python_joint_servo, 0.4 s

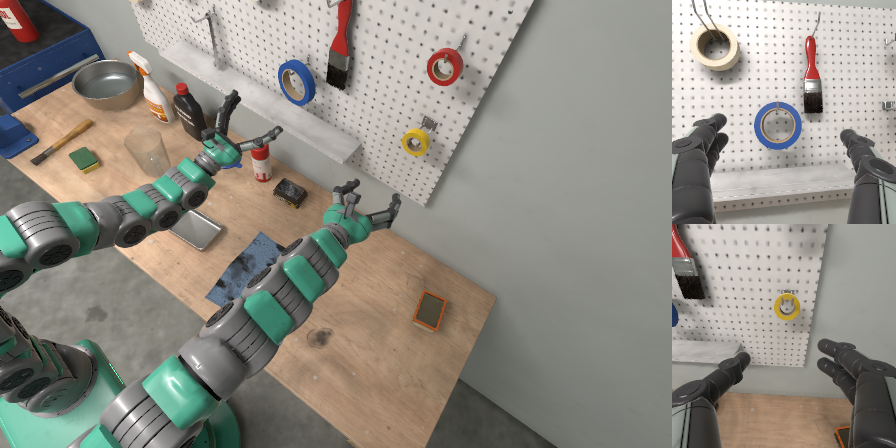R joints -5 5 2 19 28 5 53, 816 -135 504, 96 19 -22, 22 -97 8, 74, tips 0 -46 146, 12 45 147, -12 45 147. L joints 0 4 -3 29 8 -19 85, 789 221 484, 94 6 32, 9 -99 -8, 125, tips 0 72 145, 12 -70 147, -12 -70 146. Camera 415 -352 1105, 41 31 -85, 70 -71 8
right.servo_j([-0.083, 0.082, 0.031, 0.334, 0.490, 0.083, 0.921])
right.gripper.move(0.074)
right.move_thumb(0.000, -0.046, 0.146)
right.move_index(0.012, 0.045, 0.147)
right.move_middle(-0.012, 0.045, 0.147)
left.servo_j([0.001, 0.066, -0.054, 0.509, 0.138, -0.330, 1.486])
left.gripper.move(0.125)
left.move_thumb(0.000, 0.072, 0.145)
left.move_index(0.012, -0.070, 0.147)
left.move_middle(-0.012, -0.070, 0.146)

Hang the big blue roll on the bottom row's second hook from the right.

right.move_thumb(0.000, -0.047, 0.146)
left.servo_j([-0.003, 0.062, -0.053, 0.512, 0.140, -0.327, 1.485])
